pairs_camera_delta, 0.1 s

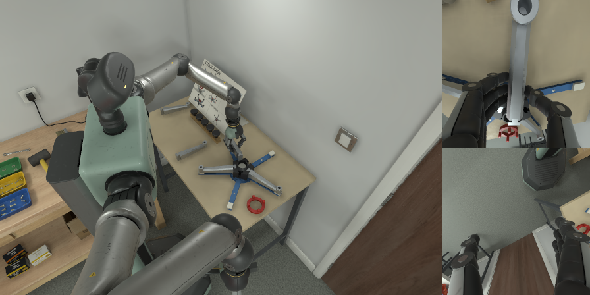R 35 390 776, 0 67 74, -13 -74 66, 126, tips 0 -75 145, 23 74 147, 0 74 147, -23 74 147. L 75 -6 1439, 9 72 69, 95 -27 16, 23, tips 0 21 144, 23 -19 146, 0 -19 146, -23 -20 147. Base. Camera 1165, -1 -67 -74

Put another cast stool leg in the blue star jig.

R: position x=+0 y=+0 z=+0 | L: position x=+1 y=+1 z=+3 rotation rx=+0.0 ry=+0.2 rz=+1.6 grip=-15 thumb thumb_x=+0 thumb_y=-29 thumb_z=-14 index index_x=+0 index_y=+17 index_z=-7 middle middle_x=+0 middle_y=+17 middle_z=-7 ring ring_x=+0 ring_y=+19 ring_z=-7 | base forward=+0 left=+0 turn_left=+0.0
